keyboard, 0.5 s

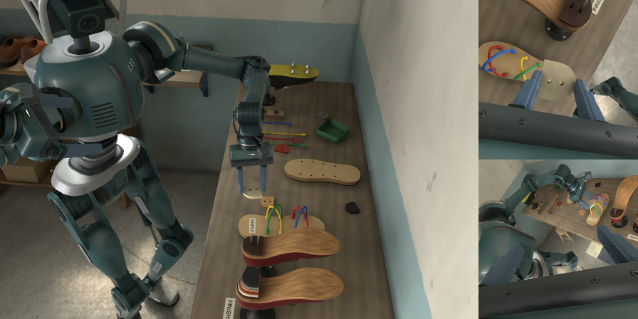R -295 465 637, 57 50 65, 57 33 -75, 110. L 36 815 831, 4 95 -31, -99 0 -13, 49. Base. Camera 1809, 0 65 76, 100 0 0

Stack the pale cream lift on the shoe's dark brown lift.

L> x10 B 42 43 -12.5
